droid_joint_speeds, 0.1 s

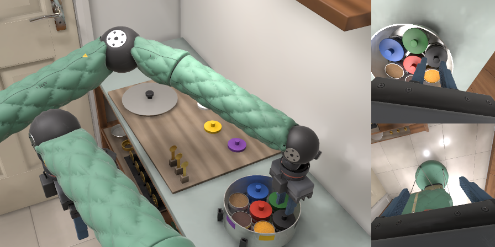R joints 131 45 -87 144 -48 86 -82, 349 -102 261, 0 0 -100, 0 -100 0, 110. L joints 112 4 -114 73 118 -77 61, 854 -175 91, 0 0 -100, 0 -100 0, 28. Torso joints 467. Base. Camera 283 -725 975, 35 69 -63, 89 -45 1

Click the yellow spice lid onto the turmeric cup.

[0.00, 0.00, 0.00, -0.01, 0.00, 0.01, -0.01, 0.00, 0.06, 0.34, 0.01, 0.24, -0.05, -0.04, -0.10, 0.74, -0.005, 0.000, 0.000, 0.00]
